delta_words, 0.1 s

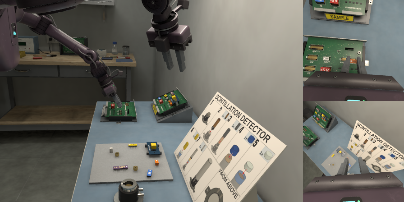R 77 128 715, 30 87 40, 80 -1 -60, 31. L -149 440 1234, 50 87 6, 12 0 -99, 20. Base. Camera 1321, 1 32 95, 100 -4 0

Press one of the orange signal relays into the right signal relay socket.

R right 1 tipaway 0 L right 5 down 17 away 1 tipaway 0 close 20 B500500500
